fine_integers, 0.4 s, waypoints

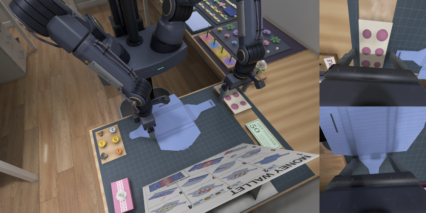R 431 -104 29, 0 0 -100, 100 1 0, 100. L 439 303 39, 0 0 -100, 0 -100 0, 106. Base. Camera 799 -152 694, -54 16 -82, 38 92 -7
43129,-10371,2950,22105,22298,62,10018,43855,30262,3920,31414,-5,-57,10600,0,0,0

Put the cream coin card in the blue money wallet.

43558,-13039,8035,24651,19436,50,5782,43936,30205,2614,31457,-3,57,8300,-12,-25,-1
